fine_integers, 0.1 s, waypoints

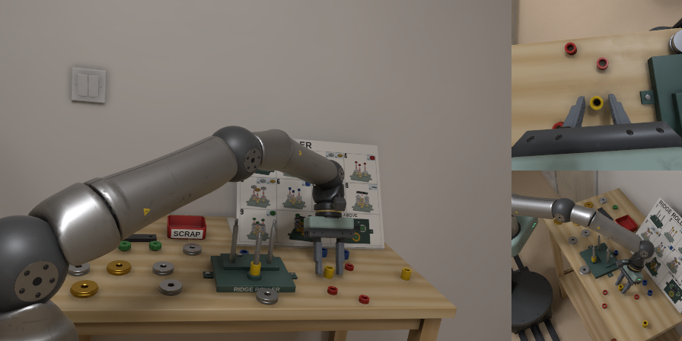R 689 -138 859, -30 -32 -90, -72 69 0, 40. Base. Camera -213 -494 1319, 81 53 -25, 57 -81 12
68853,-13822,85920,10596,-24995,2470,4005,0,0,0

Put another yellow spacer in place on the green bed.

68859,-13830,85905,10676,-25014,2457,1005,-30,28,0
